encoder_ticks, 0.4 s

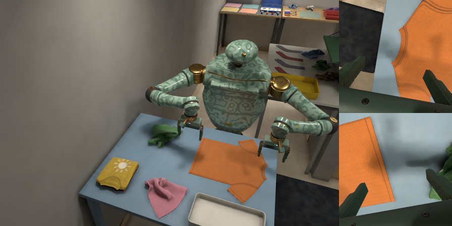R joints 88 43 -71 118 132 -129 120, 445 -172 144, 0 0 -100, 0 -100 0, 110. L joints 72 58 -58 124 127 -130 108, 423 262 110, 0 0 -100, 0 -100 0, 110. Torso joints 257. Base. Camera 1442 99 1072, -75 -29 -60, -35 94 -2
3054,2533,1235,3388,3555,579,3410,110,2862,2707,1385,3459,3498,570,3272,110,257,0,0,2048

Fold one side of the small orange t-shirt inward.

3054,2533,1235,3387,3555,578,3408,110,2862,2706,1385,3457,3498,570,3271,110,258,8,0,2048
